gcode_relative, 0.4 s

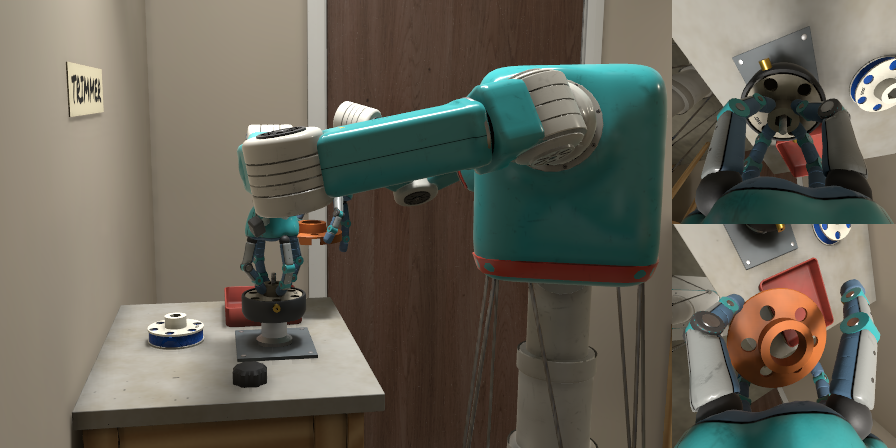R 430 -29 148, 31 34 -89, 74 -68 0, 102, tips 0 -59 123, 76 0 122, 0 56 123, -75 0 122. L 430 167 97, -1 1 -100, 63 77 0, 24, tips 0 19 123, 21 0 122, 0 -19 123, -20 0 122. Base. Camera 19 1260 388, 27 -95 -16, -96 -27 0

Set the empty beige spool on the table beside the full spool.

T1 G91 G1 X0.0 Y0.0 Z0.0 A0.0 B0.0 C0.0 S87.7
T2 G91 G1 X0.4 Y0.3 Z38.7 A0.0 B0.0 C0.0 S9.9
